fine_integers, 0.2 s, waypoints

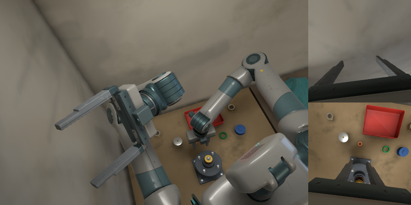R 410 -47 149, 1 0 -100, -22 -98 -1, 53. L 238 323 946, -36 88 30, -60 3 -80, 128. Camera -9 212 1379, 53 -12 -84, -45 -88 -16
40979,-4655,14910,-31183,3395,-145,5282,23779,32284,94628,-13012,1180,8295,12800

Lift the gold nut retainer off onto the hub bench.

36240,-4199,18278,-31218,3386,-45,5282,23785,32286,94622,-13017,1182,8296,12800
